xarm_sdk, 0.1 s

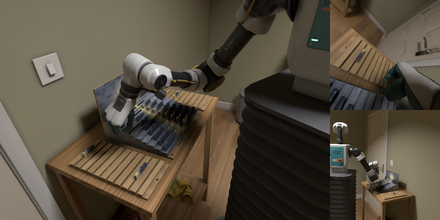R 393 -380 952, -13 -33 -94, 93 28 -23, 4, tips 15 33 124, 16 61 125, 6 43 73, -10 40 65, -21 39 59. Base. Camera 554 158 1354, -44 -74 -52, -84 54 -6
arm.set_servo_cartesian([393.2, -380.4, 952.0, -166.3, 15.5, 110.5])
arm.set_gripper_position(38)
arm.move_thumb(14.8, 33.0, 124.3)
arm.move_index(15.7, 61.2, 125.5)
arm.move_middle(6.5, 43.2, 73.2)
arm.move_ring(-9.8, 40.2, 65.2)
arm.move_little(-21.4, 38.8, 59.0)
base.move(0.0, 0.0, 0.0)

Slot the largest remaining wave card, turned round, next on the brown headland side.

arm.set_servo_cartesian([396.5, -352.9, 940.4, -164.4, 9.3, 131.9])
arm.set_gripper_position(46)
arm.move_thumb(14.9, 32.5, 124.6)
arm.move_index(15.7, 61.9, 125.5)
arm.move_middle(6.5, 43.1, 73.9)
arm.move_ring(-9.8, 40.2, 65.9)
arm.move_little(-21.4, 38.9, 59.2)
